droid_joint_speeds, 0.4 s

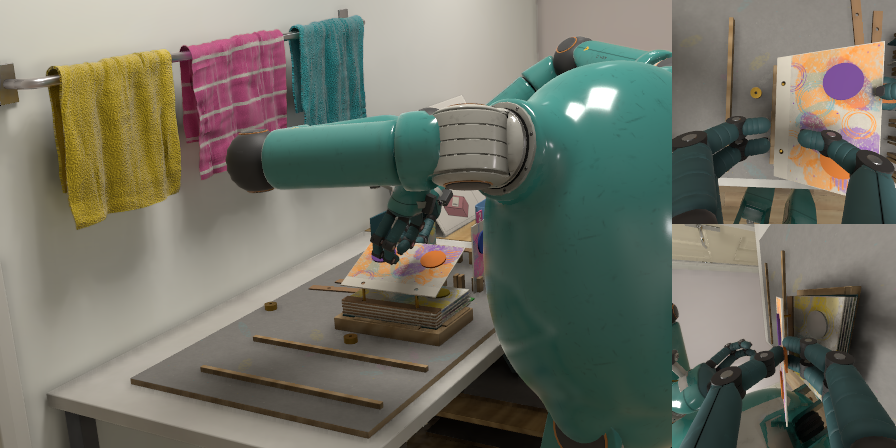R joints 98 45 -111 87 5 46 -115, 418 33 146, -31 83 -47, 18 -43 -88, 0, tips 0 -7 144, 12 7 146, -12 6 146. L joints 82 50 -70 139 -111 103 34, 332 126 151, 31 12 -94, 34 -94 -1, 26, tips 0 22 129, 12 -21 131, -12 -21 131. Torso joints 484. Base. Camera -927 1153 655, 78 -57 -26, -60 -80 -7

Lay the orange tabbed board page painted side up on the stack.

[-0.06, -0.03, 0.01, -0.04, -0.02, 0.00, -0.03, 1.00, 0.000, 0.000, 0.000, 0.000, 0.000, 0.000, 0.000, 0.000, 0.000, 0.00, 0.00, 0.00, 0.00, 0.00, 0.00, 0.00, 0.79, 0.000, 0.000, 0.000, 0.000, 0.000, 0.000, 0.000, 0.000, 0.000, 0.000, 0.000, 0.000, 0.000]
